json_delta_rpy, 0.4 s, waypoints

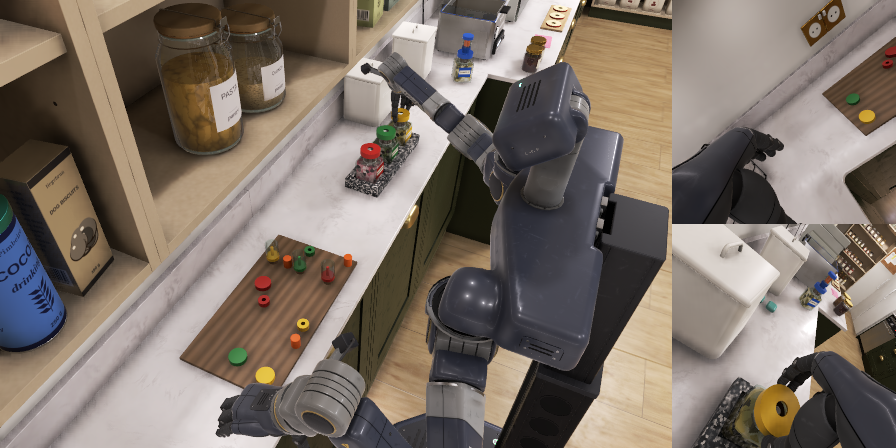R 515 -683 132, 0 0 -100, -7 -100 0, 57, tips 14 10 124, 24 82 125, 6 83 126, -9 40 57, -22 41 51. L 299 456 259, 0 0 -100, -100 0 0, 96, tips 15 12 123, 21 -106 124, 4 -106 125, -13 -107 122, -28 -104 102. Base. Camera 37 760 1047, 32 -66 -68, -90 -44 0

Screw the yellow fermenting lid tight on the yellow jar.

{"right": {"position": {"x": 0.2, "y": 0.6, "z": -0.2}, "rotation": {"roll": 0.3, "pitch": -0.2, "yaw": 27.3}, "grip": 0.71, "thumb": {"thumb_x": 0.0, "thumb_y": -4.6, "thumb_z": 0.0}, "index": {"index_x": 0.0, "index_y": 6.4, "index_z": 0.0}, "middle": {"middle_x": 0.0, "middle_y": 4.5, "middle_z": 0.0}, "ring": {"ring_x": -0.6, "ring_y": -0.6, "ring_z": 5.9}, "little": {"little_x": 1.0, "little_y": -1.0, "little_z": 4.6}}, "left": {"position": {"x": 0.2, "y": 0.4, "z": -0.2}, "rotation": {"roll": -0.1, "pitch": 0.0, "yaw": 0.0}}, "base": {"forward": -0.1, "left": -0.1, "turn_left": 0.0}}
